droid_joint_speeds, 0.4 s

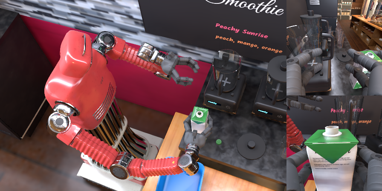R joints 64 8 -24 59 -73 83 -155, 628 28 192, -12 99 -10, 99 12 0, 60, tips 18 -40 146, 18 36 146, -18 36 146, -18 -40 146. L joints 55 10 -18 136 6 -111 112, 545 168 310, 96 -6 -28, -6 -100 0, 52, tips 18 35 146, 18 -33 146, -18 -33 146, -18 33 146. Torso joints 459. Camera 908 -673 1757, -32 40 -86, 91 39 -15

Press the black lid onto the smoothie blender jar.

[-0.13, 0.31, 0.13, 0.23, 0.16, 0.19, 0.06, 0.64, 0.000, 0.000, 0.000, 0.000, 0.000, 0.000, 0.000, 0.000, 0.000, 0.000, 0.000, 0.000, -0.05, -0.21, -0.37, -0.44, -0.29, 0.22, 0.16, 0.54, 0.000, 0.000, 0.000, 0.000, 0.000, 0.000, 0.000, 0.000, 0.000, 0.000, 0.000, 0.000, 0.002]
